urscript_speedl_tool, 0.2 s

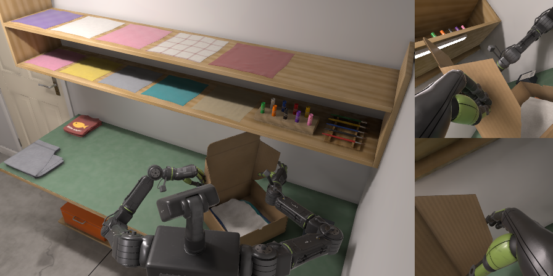R 308 1120 1317, -34 35 87, 87 -24 43, 96, tips 15 -13 123, 20 102 125, 4 106 126, -12 107 121, -28 104 102. L -21 1099 1183, 65 76 8, -75 65 -10, 0, tips 14 -42 123, 21 -51 125, 4 -50 124, -13 -51 122, -28 -53 110. Base. Camera 1384, 0 58 82, 100 0 0

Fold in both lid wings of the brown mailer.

speedl(in_tool([0.001, -0.008, -0.003, 0.00, 0.00, 0.00]), a=5) # right
rq_move(0) # right
set_thumb([0.000, 0.000, 0.000]) # right
set_index([0.004, -0.007, 0.004]) # right
set_middle([0.000, 0.000, 0.000]) # right
set_ring([0.000, 0.000, 0.000]) # right
set_little([0.000, 0.000, 0.000]) # right
speedl(in_tool([0.000, 0.000, 0.000, 0.00, 0.00, 0.00]), a=5) # left
rq_move(255) # left
set_thumb([0.000, 0.000, 0.000]) # left
set_index([0.000, 0.000, 0.000]) # left
set_middle([0.000, 0.000, 0.000]) # left
set_ring([0.000, 0.000, 0.000]) # left
set_little([0.000, 0.000, 0.000]) # left
set_base([0.000, 0.000, 0.00])
